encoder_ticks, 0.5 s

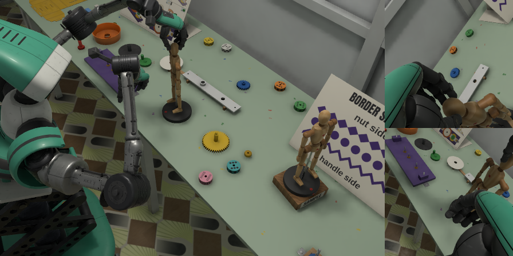R joints 120 57 -53 114 118 -92 31, 400 -115 293, -25 14 -96, 71 70 -8, 60, tips 15 9 125, 21 84 126, 4 84 125, -13 85 121, -28 87 109. L joints 132 11 -68 66 73 -96 40, 621 -12 328, 1 2 -100, -98 21 -1, 21, tips 15 -28 124, 22 -65 126, 3 -64 126, -13 -57 122, -28 -59 109. Torso joints 104. Base. Camera 169 -1027 1126, 31 60 -74, 89 -46 0
3416,2695,1446,3350,3391,996,2398,60,15,9,125,21,84,126,4,84,125,-13,85,121,-28,87,109,3545,2176,1277,2799,2878,955,2504,21,15,-28,124,22,-65,126,3,-64,126,-13,-57,122,-28,-59,109,104,0,0,2048

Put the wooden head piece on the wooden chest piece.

3414,2696,1445,3351,3391,997,2397,60,15,10,125,21,85,126,4,84,126,-13,85,122,-28,87,110,3548,2172,1279,2790,2877,955,2499,26,15,-25,125,22,-67,126,3,-67,126,-13,-61,122,-28,-62,109,104,0,0,2048
